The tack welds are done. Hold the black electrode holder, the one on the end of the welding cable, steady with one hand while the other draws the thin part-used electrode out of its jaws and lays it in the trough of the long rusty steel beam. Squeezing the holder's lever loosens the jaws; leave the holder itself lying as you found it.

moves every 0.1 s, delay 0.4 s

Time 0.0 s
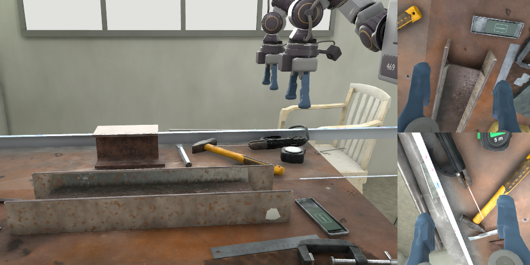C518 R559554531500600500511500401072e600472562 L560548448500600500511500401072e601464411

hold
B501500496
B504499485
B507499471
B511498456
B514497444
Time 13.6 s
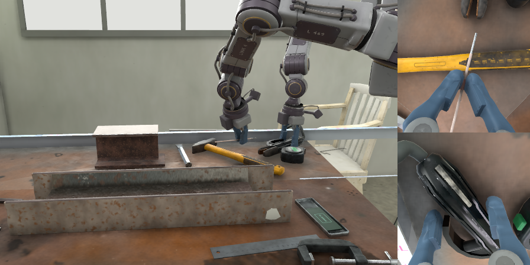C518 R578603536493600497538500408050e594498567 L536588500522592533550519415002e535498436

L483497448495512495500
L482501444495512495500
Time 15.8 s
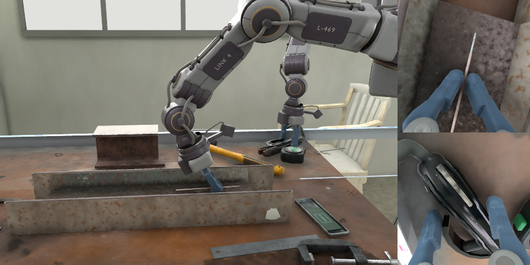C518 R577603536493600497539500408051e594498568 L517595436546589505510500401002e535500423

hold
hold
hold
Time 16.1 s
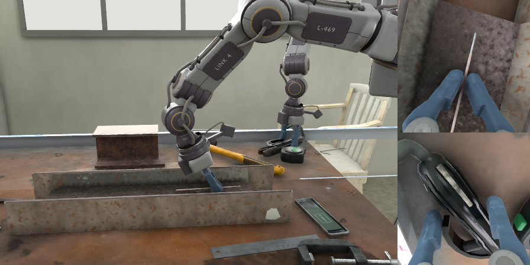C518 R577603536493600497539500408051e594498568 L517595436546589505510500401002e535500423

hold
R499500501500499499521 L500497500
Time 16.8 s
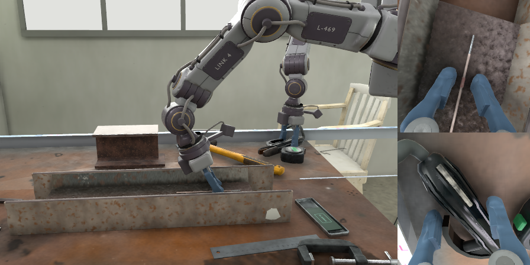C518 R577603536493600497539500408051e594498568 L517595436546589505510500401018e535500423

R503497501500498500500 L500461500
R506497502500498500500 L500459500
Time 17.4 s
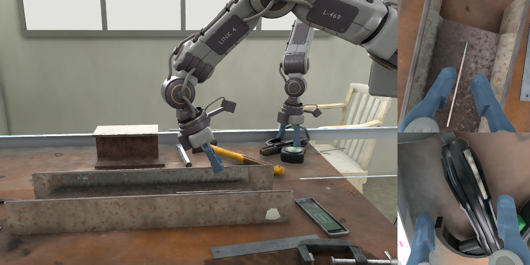C518 R578602536494600497544500410072e594497567 L517579436545589505510500401018e538489421

R503500501
L500499500
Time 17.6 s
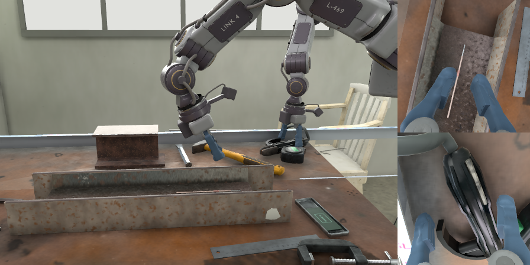C518 R579602537494600497545500411072e594497568 L517574436545589505511500401018e540485420

hold
hold
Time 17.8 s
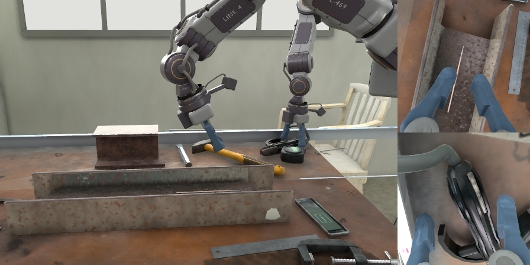C518 R582602538494600497547500412072e596496569 L517568436546589505511500401018e541481420

hold
R500500500500499500476
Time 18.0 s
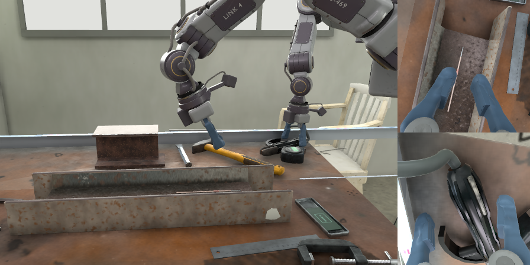C518 R582602538493600497547500412072e596496570 L517567436546589505510500401018e542481420

R502502498
R505504496500498500466
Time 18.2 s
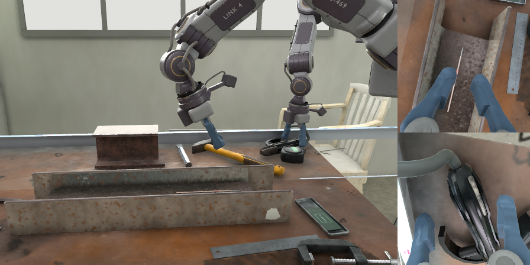C518 R582602538494600497547500412072e596496570 L517567436546589505510500401018e542481420

R506505495
R506505495500498500500
R504503497
hold
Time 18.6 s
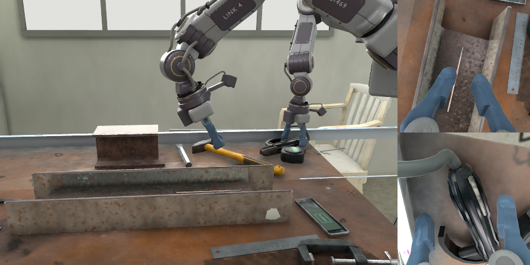C518 R582602538494600497547500412072e596496570 L517567436546589505510500401018e542481420

hold
R500500500500500500462
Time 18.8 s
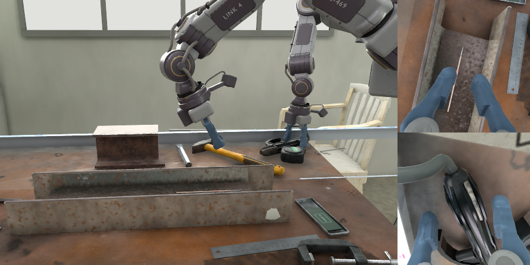C518 R583603537494600497548500413058e595497569 L517567436546589505510500401018e542481421

hold
hold
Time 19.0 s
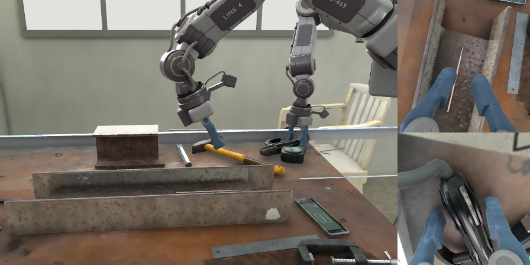C518 R584603536494600497549500413045e595498569 L517567436546589505510500401018e542481421

hold
hold
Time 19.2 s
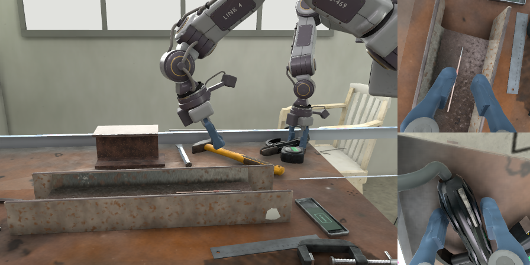C518 R584603536494600497549500413038e595498569 L517567436546589505510500401018e542481421

hold
R500500500500501500500
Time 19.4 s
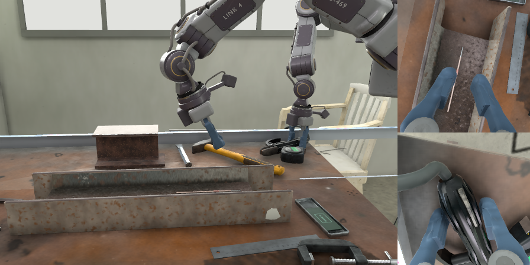C518 R584603536494600497549500413033e595498569 L517567436546589505510500401018e542481421

R499500502500506500500
R497500505500512500500
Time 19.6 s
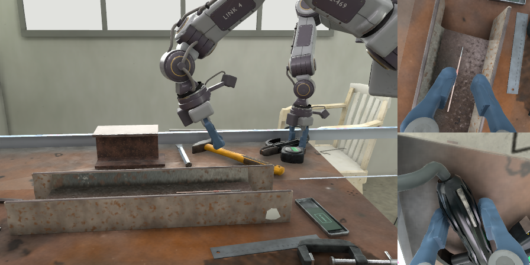C518 R584603536494600497549500413033e595498569 L517567436546589505510500401018e542481421

R496500507500517500500
R496500508500519500500
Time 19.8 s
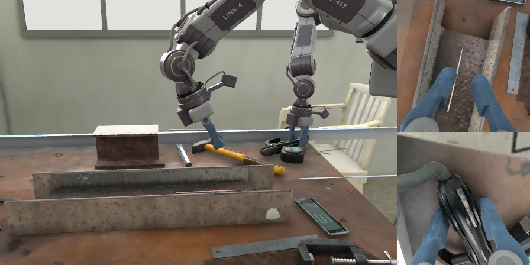C518 R584604536494600497549500413032e595498569 L517567436546589505510500401018e542481421

R497500508500518500500
R497500507500516500500
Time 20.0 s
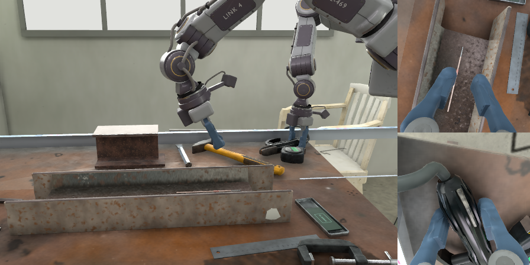C518 R584604536494600497546500411032e595498569 L517567436546589505510500401018e542481420

R498500505500511500500
hold
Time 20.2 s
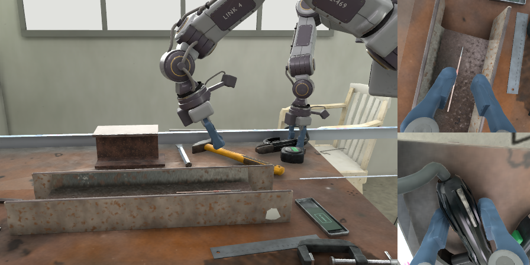C518 R583603538493600498537500407032e595498570 L517567436546589505510500401018e542481420

hold
hold
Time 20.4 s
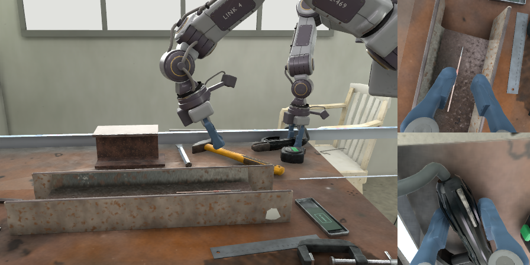C518 R583603539493600498527500404032e596498570 L517567436546589505510500401018e542481420

R500500500500500500510
hold
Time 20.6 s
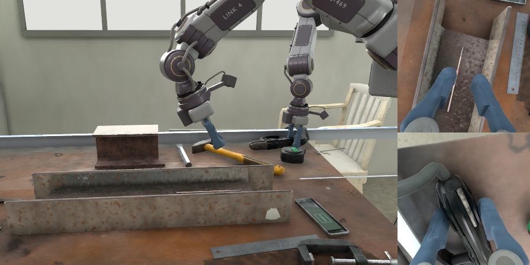C518 R582603540493600499521500402032e596498571 L517567436546589505510500401018e542481420

hold
hold
R500499500
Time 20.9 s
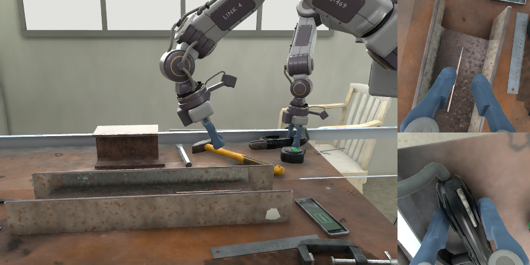C518 R582603540493600499520500402032e596498571 L517567436546589505510500401018e542481420

R500494499
R501487498
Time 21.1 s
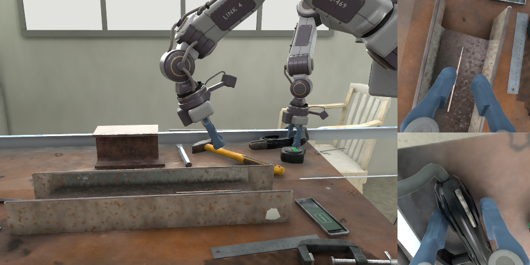C518 R582603540493600499520500402039e596498571 L517567436546589505510500401018e542481421

R501478497e507484501
R502470498
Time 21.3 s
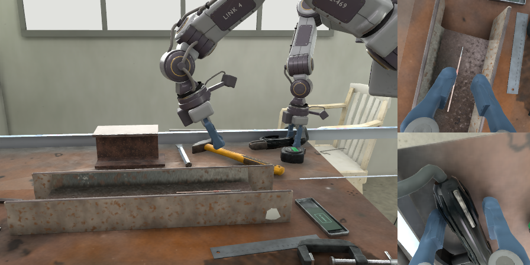C518 R582603540493600499520500402042e596498571 L517567436546589505510500401018e542481421

R503459498
R505450498
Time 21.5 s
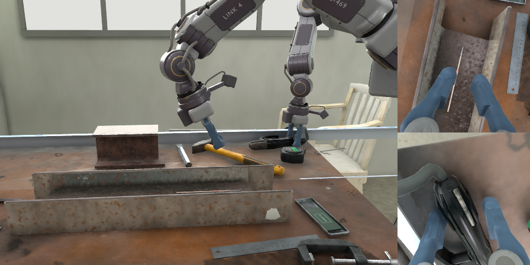C518 R582603540493600499520500402042e597498571 L517567436546589505510500401018e542481421

R506447498
R506453499
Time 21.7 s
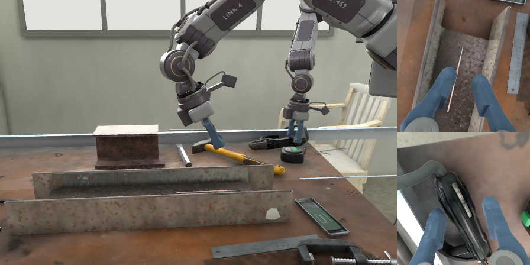C518 R583598539493600499520500402042e597495571 L517567436546589505510500401018e542481420

R504469500
R502485500
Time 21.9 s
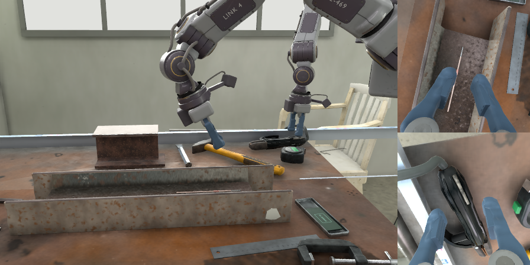C518 R583591539493600498520500402042e600490572 L517567436546589505510500401018e542481420

hold
hold
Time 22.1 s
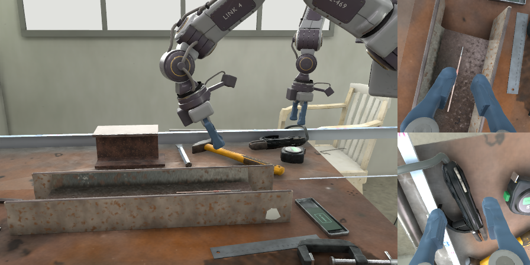C518 R584582539492600499520500402042e605482572 L517567436546589505510500401018e542481420

hold
hold
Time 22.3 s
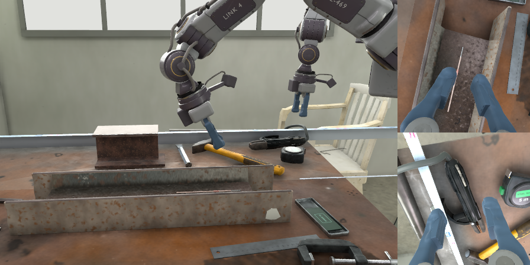C518 R585577539492600499520500402042e609477571 L517567436546589505510500401018e542481420

hold
hold
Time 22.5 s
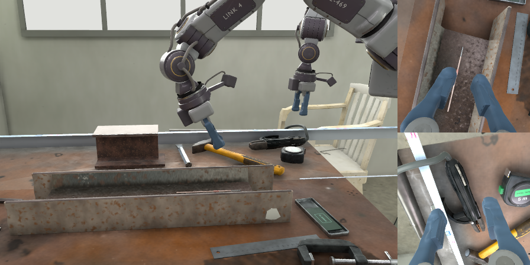C518 R585576539493600499520500402042e610476571 L517567436546589505510500401018e542481420

hold
hold
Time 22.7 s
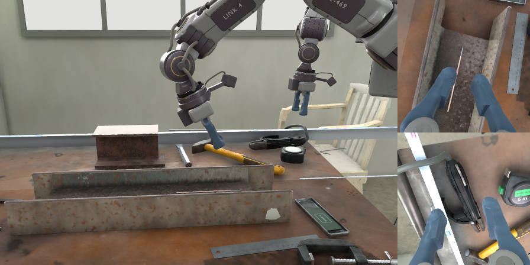C518 R585576539493600499520500402042e610476571 L517567436546589505510500401018e542481420

hold
hold
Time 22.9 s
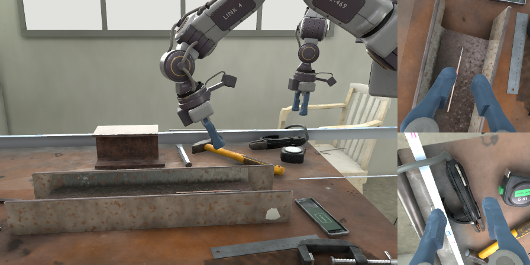C518 R585576539493600499520500402042e610476571 L517567436546589505510500401018e542481420

hold
hold
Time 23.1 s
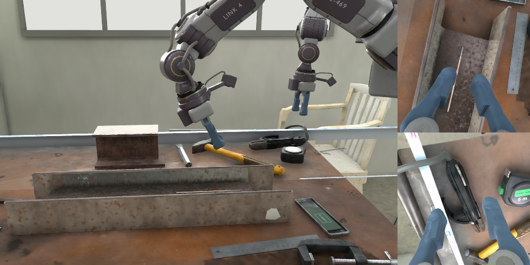C518 R585576539493600499520500402042e610476571 L517567436546589505510500401018e542481420

done
